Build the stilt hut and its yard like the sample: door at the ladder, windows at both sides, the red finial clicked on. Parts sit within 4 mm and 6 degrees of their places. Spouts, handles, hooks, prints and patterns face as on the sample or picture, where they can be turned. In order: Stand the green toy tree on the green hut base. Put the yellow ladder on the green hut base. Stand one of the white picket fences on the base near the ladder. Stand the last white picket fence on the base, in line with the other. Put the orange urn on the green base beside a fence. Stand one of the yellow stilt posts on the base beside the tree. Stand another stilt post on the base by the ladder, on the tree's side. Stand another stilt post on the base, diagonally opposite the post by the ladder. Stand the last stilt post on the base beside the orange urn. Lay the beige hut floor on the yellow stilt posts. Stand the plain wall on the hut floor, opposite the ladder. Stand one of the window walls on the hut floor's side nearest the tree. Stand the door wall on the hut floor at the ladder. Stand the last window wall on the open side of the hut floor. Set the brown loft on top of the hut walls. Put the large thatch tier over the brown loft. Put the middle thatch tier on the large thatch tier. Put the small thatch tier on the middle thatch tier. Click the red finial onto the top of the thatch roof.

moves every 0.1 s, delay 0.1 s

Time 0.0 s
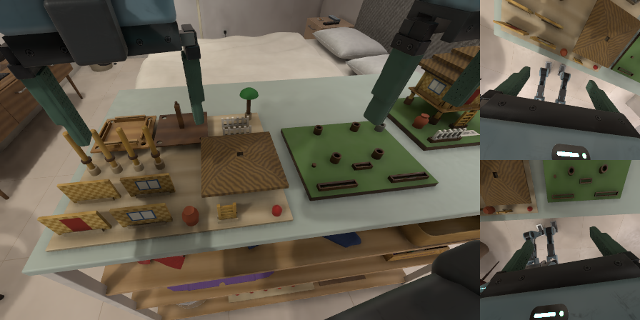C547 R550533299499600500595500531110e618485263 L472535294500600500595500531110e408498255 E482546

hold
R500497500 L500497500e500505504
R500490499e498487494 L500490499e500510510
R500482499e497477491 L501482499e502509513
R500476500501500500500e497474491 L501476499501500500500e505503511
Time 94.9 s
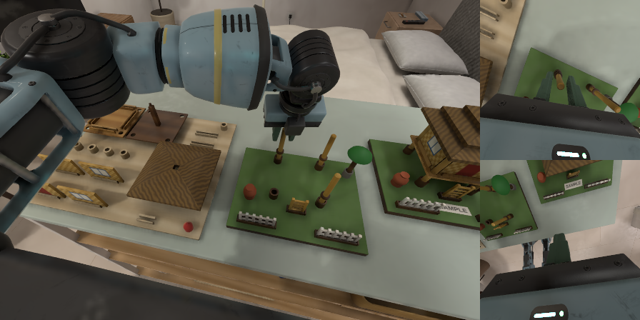C552 R599547284500600500598500480000e623487211 L525589339500596527600500501028e450530310 E512551

L500492500
L500483500
L500476500
L499473500499500501504
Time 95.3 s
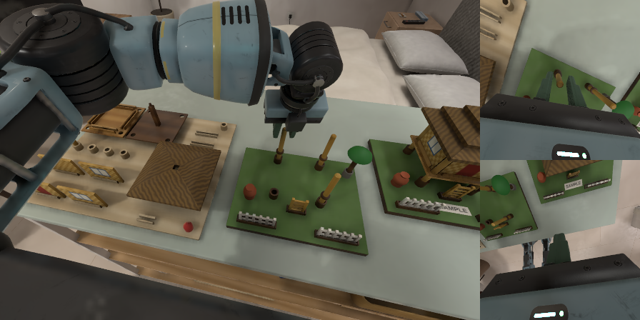C552 R599547284500600500598500480000e623487211 L525584339500596527600500501028e450527309 E511551

L495471502
L487475502
L473484503500499500500
L460494504500498500500
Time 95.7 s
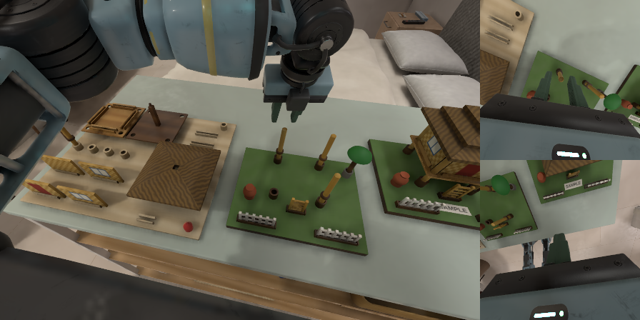C552 R599547284500600500598500480000e623487211 L522573339499596527600501501032e447522309 E511551

L452499505
L449501505500498500500
L448502505500498500500
L448503504500498500500
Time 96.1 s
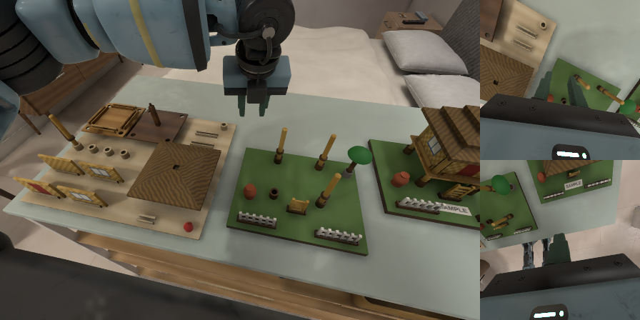C552 R599547284500600500598500480000e623487211 L502572341499596527600500503032e428522309 E512551

L448503505500498500500
L448502505500498500500e455502487
L449502505499498500500e456501484
L448502505499498500500
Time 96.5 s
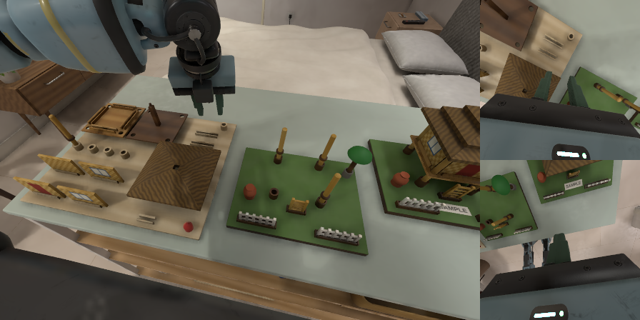C552 R599547284500600500598500480000e623487211 L476573343499596527600500506032e402524303 E512551

L448502505500498501500
L448502505500497501500
L449502505
L449502505500498500500
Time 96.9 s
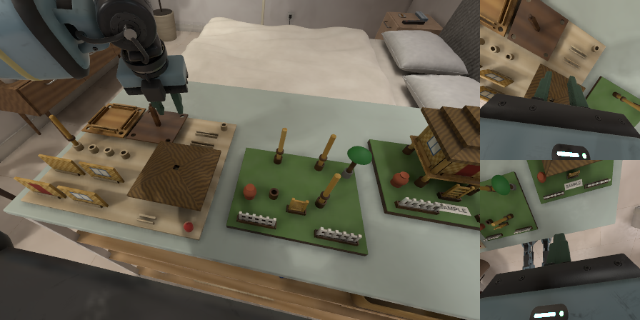C552 R599548284500600500598500480000e623487211 L454574345497596527600500510032e385527294 E512551

L449502505500498500500
L448502505500498500500e472503473
L448501505500498500500e475505475
L448501505500498500500e478507475
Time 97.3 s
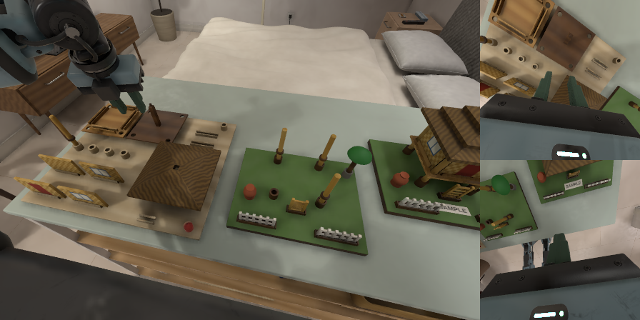C552 R599547284500600500598500480000e623487211 L431575347497596527599499513032e372530282 E512551

L448502505500498501500e480506476
L448502505500498501500
L448502505500497500500
L449503505
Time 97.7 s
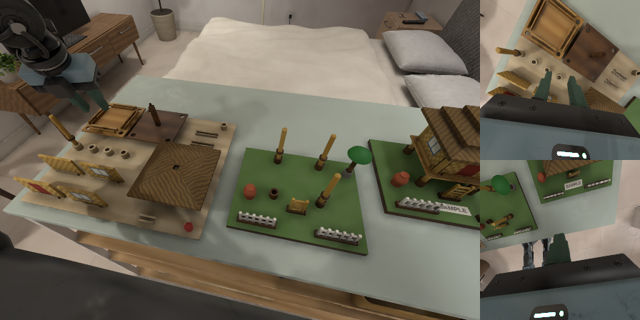C552 R599547284500600500598500480000e623487211 L411576349496596527599500515032e366532275 E512551

L451504505500498501500
L454505504500498501500
L464505504
L474504503500499500500
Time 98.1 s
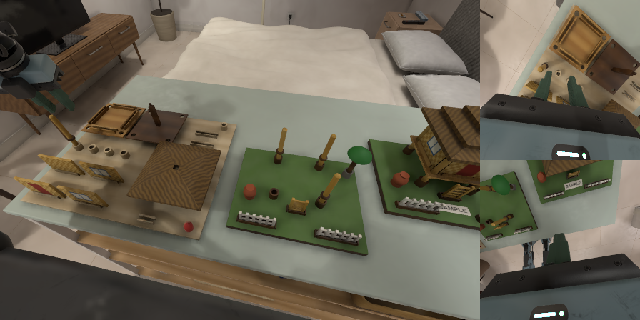C552 R599547284500600500598500480000e623487211 L389578351495596526598500518032e361535267 E512551

L484503501
L492502501
L497501501
hold
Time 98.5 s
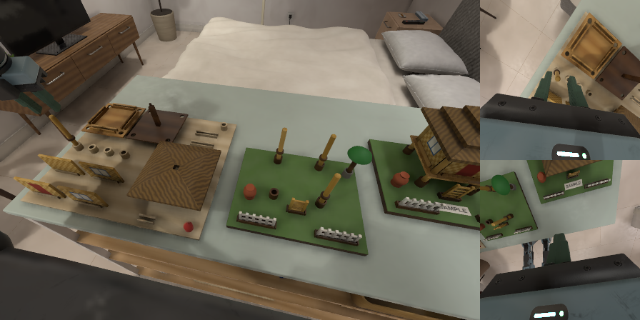C552 R599547284500600500598500480000e623487211 L381579352495596526598500519032e360536265 E512551

hold
hold
hold
L500505499501499500500
L500510499
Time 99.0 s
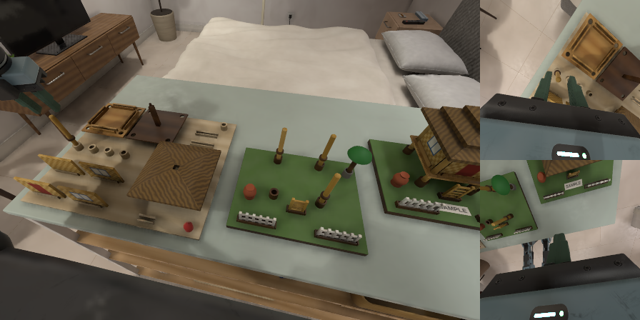C552 R599547284500600500598500480000e623487211 L381579352495596527598500519032e360536265 E512551

L500514499
L500516499501500500500
L500518499
L500517499
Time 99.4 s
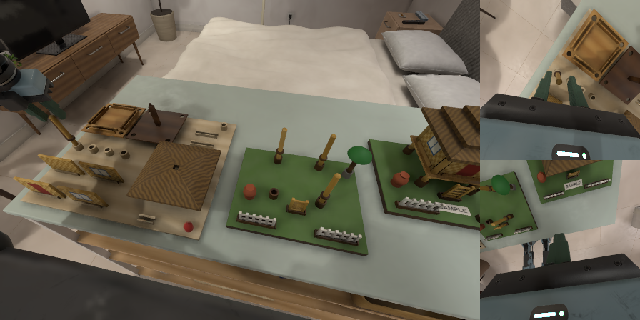C552 R599547284500600500598500480000e623487211 L381586351495596528598500520032e360537264 E511551

L500514500
L500510500
L500505500
hold
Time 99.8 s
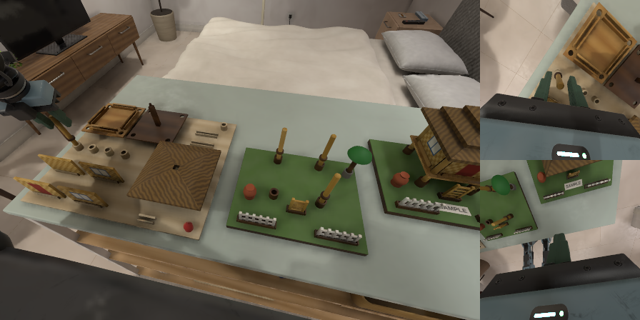C552 R599547284500600500598500480000e623487211 L381591351495596528598500520032e359538263 E511551

hold
L500500500500500499468
hold
L500500500
hold
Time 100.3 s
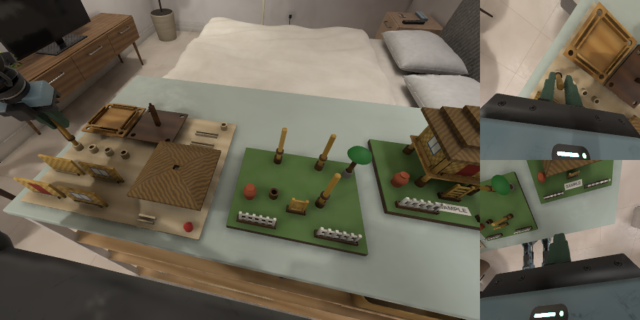C552 R599547284500600500598500480000e623487211 L381591351495596528598499520012e359538263 E511551

hold
hold
L500492500
L500484500
L502478499
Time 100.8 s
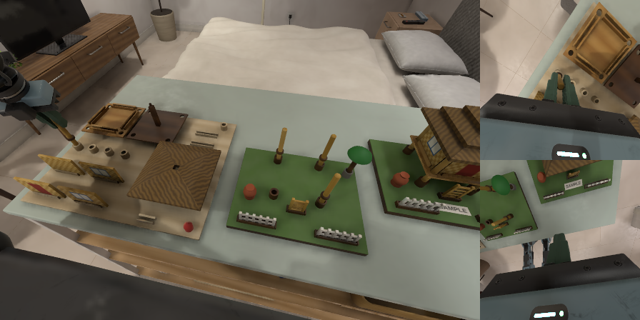C552 R599547284500600500598500480000e623487211 L381589351495596528598499520011e359538263 E512551

L505476499
L512478497
Re500500499 L521481494e502492503
L533487490
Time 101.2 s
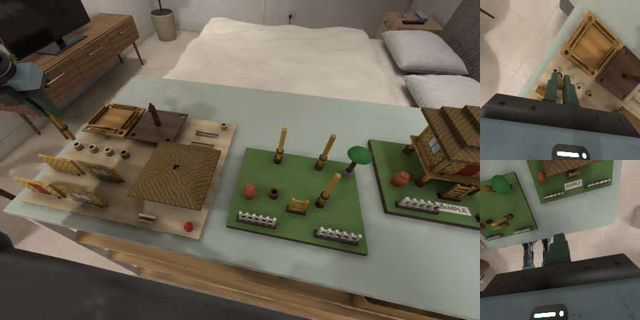C552 R599547284500600500598500480000e623487211 L383580351496596528598499520011e360537264 E512551

L543490487
L547493486
L549493487
L549494486
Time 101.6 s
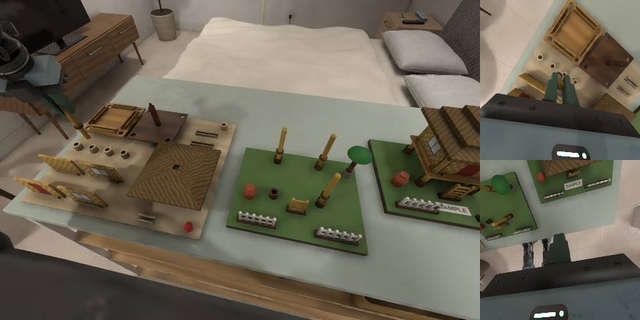C552 R599547284500600500598500480000e623487211 L403575345495596528598499520011e362533269 E511551

L549493486
L549492486e516488521
L549493486
L549494486
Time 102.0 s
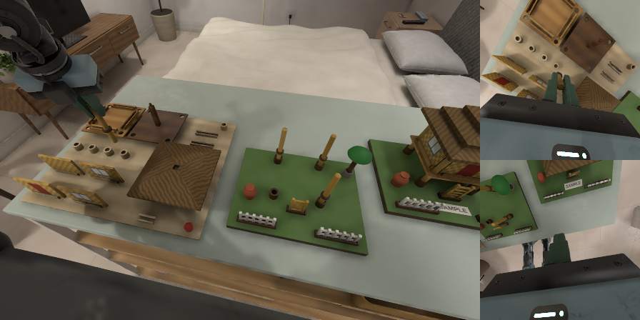C552 R599547284500600500598500480000e623487211 L422572339495596528598499520011e367531276 E511551

L549496486
L549497486
L549498486e530488526
L549499486e535487526
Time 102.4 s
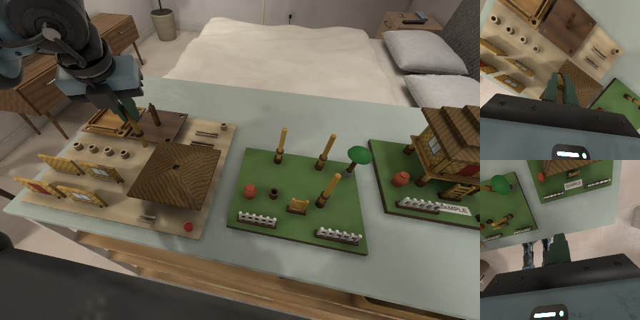C552 R599547284500600500598500480000e623487211 L447570333495596528598500520011e381525290 E511551

L549500486499500500500e537488525
L549501486
L550500486
L550501486500500500500
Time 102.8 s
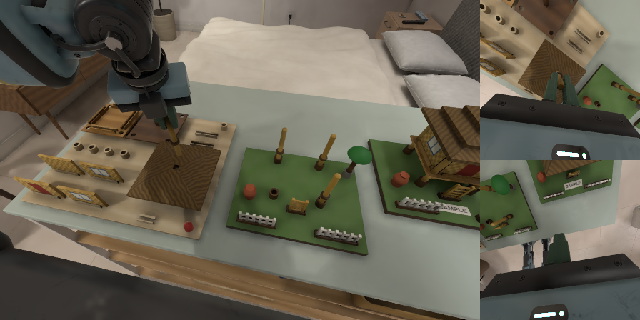C552 R599547284500600500598500480000e623487211 L466570327494596527598500520011e394521298 E512551

L549502486
L549504486e547494514
L549506486e547496511
L549509486e549497508
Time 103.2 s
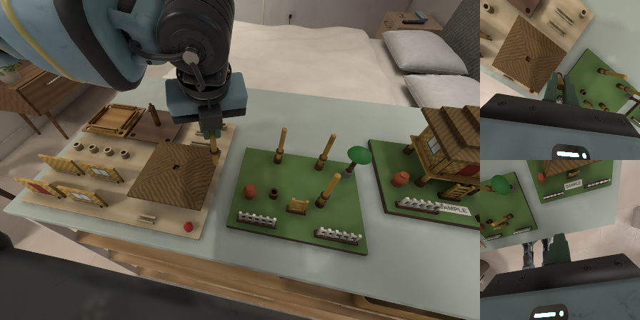C552 R599548284500600500598500480000e623487211 L488571321494596527598501520011e415519306 E511551

L547511487
L544513488
L539517488
L530517491
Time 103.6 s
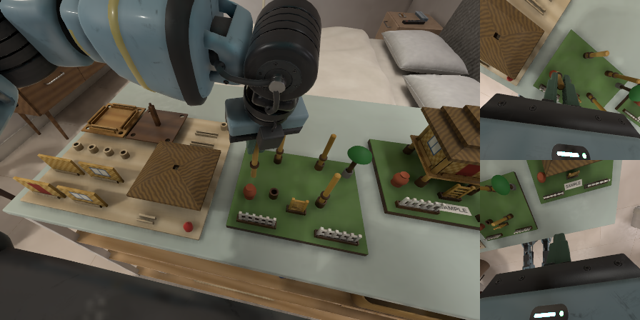C552 R599547284500600500598500480000e623487211 L508575315494596527598501520011e436519309 E511551

L520515494
L511511497
L505506499
L502502500
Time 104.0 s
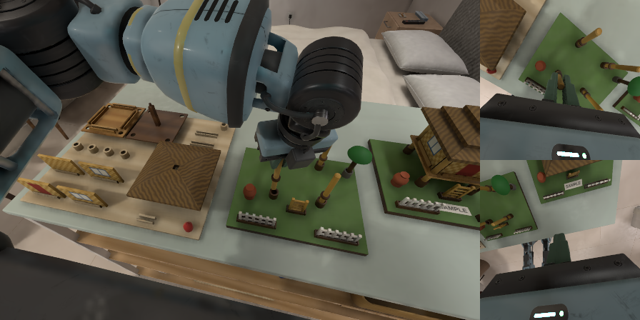C552 R599547284500600500598500480000e623487211 L519582312494596527598500520011e447523309 E511551

hold
L500500500
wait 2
L500501499
L500502498
L500504498
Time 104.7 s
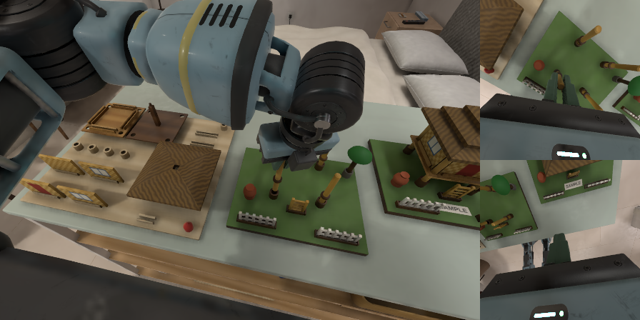C552 R599547284500600500598500480000e623487211 L519583312494596527598500520011e447523309 E512551

L500505498501500500500
L500505499
L500505500
L500505500
